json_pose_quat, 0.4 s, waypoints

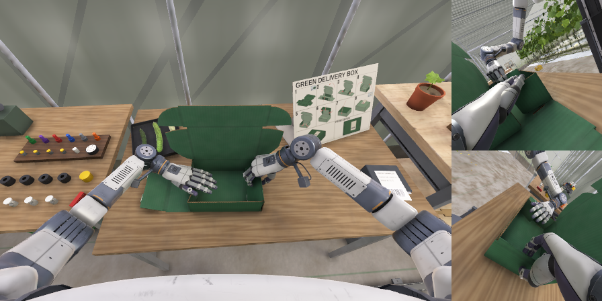R 458 -121 864, 1 3 -100, 2 100 3, 29, tips 15 32 123, 24 76 125, 6 76 125, -10 40 63, -22 39 57. L 437 122 814, -26 -43 -86, 22 85 -49, 28, tips 50 -106 74, 27 -144 97, 4 -154 102, -17 -145 97, -40 -123 85. Base. Head 0 53. Camera 121 0 1491, 61 0 -79, 0 -100 0
{"right": {"position": [0.458, -0.121, 0.864], "rotation": [0.006, 0.010, 1.000, 0.014], "gripper": 0.029, "thumb": [0.015, 0.032, 0.123], "index": [0.024, 0.076, 0.125], "middle": [0.006, 0.076, 0.125], "ring": [-0.010, 0.040, 0.063], "little": [-0.022, 0.039, 0.057]}, "left": {"position": [0.437, 0.122, 0.814], "rotation": [0.101, -0.139, -0.955, 0.240], "gripper": 0.028, "thumb": [0.050, -0.106, 0.074], "index": [0.027, -0.144, 0.097], "middle": [0.004, -0.154, 0.102], "ring": [-0.017, -0.145, 0.097], "little": [-0.040, -0.123, 0.085]}, "base": [0.000, 0.000, 0.000], "head": [-0.001, 0.918]}

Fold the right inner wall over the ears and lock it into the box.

{"right": {"position": [0.460, -0.125, 0.863], "rotation": [0.004, 0.010, 0.999, 0.052], "gripper": 0.023, "thumb": [0.015, 0.035, 0.123], "index": [0.023, 0.073, 0.125], "middle": [0.006, 0.073, 0.125], "little": [-0.021, 0.039, 0.058]}, "left": {"position": [0.433, 0.123, 0.801], "rotation": [0.120, -0.133, -0.955, 0.238], "gripper": 0.031, "thumb": [0.053, -0.103, 0.076], "index": [0.027, -0.144, 0.096], "middle": [0.004, -0.154, 0.101]}}
